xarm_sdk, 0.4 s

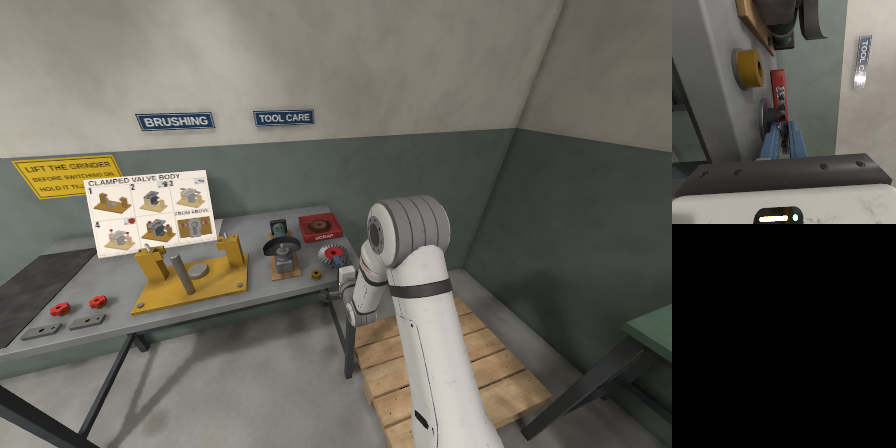R 627 246 834, 90 43 -1, 1 1 100, 12. Base. Camera 13 163 1367, 85 12 -52, 14 -99 0
arm.set_servo_cartesian([627.0, 245.9, 834.0, 90.6, 0.1, 115.5])
arm.set_gripper_position(90)
base.move(0.0, 0.0, 0.0)

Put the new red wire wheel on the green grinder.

arm.set_servo_cartesian([627.1, 246.9, 855.8, 90.4, 0.1, 115.5])
arm.set_gripper_position(0)
